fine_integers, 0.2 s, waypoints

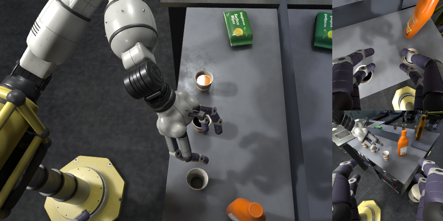R 625 -93 296, 42 77 -49, 84 -53 -12, 202, tips 29 -117 235, 29 116 235, -29 116 235, -29 -116 235. L 751 335 152, 56 -6 -82, -10 -99 1, 89, tips 29 58 234, 29 -57 234, -29 -58 234, -29 58 235. Camera 804 52 1015, -23 37 -90, 93 37 -9
62516,-9301,29646,-20582,-10328,-11070,20170,2950,-11660,23465,2948,11638,23471,-2948,11637,23472,-2948,-11637,23472,75126,33507,15170,29595,-1495,9224,8950,2948,5783,23428,2948,-5726,23449,-2948,-5754,23401,-2948,5802,23481

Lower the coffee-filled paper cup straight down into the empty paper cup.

62497,-9262,29653,-20608,-10344,-11052,20170,2950,-11659,23465,2948,11634,23473,-2948,11634,23473,-2948,-11634,23473,73586,39135,15156,29911,-918,9135,8998,2948,5798,23430,2948,-5767,23454,-2948,-5784,23384,-2948,5791,23489
